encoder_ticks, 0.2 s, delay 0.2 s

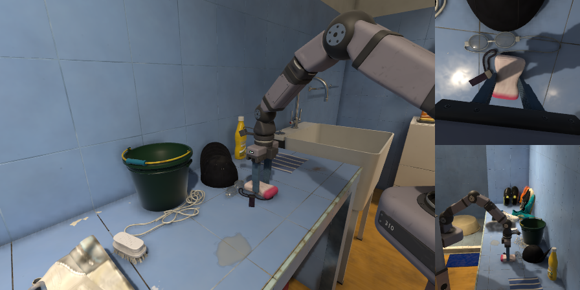R joints 61 46 89 0 44 -14, 293 -420 27, 0 -1 -100, -73 -68 0, 53. Torso joints 796. Camera 448 265 409, 1 -95 -30, -100 0 -2
2740,2576,3056,2046,2554,1891,53,796

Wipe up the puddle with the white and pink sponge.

2740,2577,3056,2046,2554,1891,52,796
